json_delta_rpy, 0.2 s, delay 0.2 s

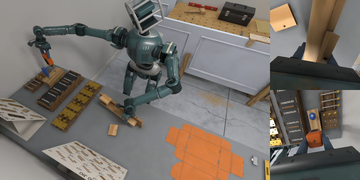R 420 -698 260, 21 -1 -98, 9 -100 2, 42. L 509 138 62, 0 -1 -100, -99 16 -1, 58. Base. Camera 929 385 1067, -54 -27 -80, -46 89 2

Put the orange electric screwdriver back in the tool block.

{"right": {"position": {"x": -0.1, "y": -0.2, "z": -8.9}, "grip": 0.60}, "left": {"grip": 0.16}}
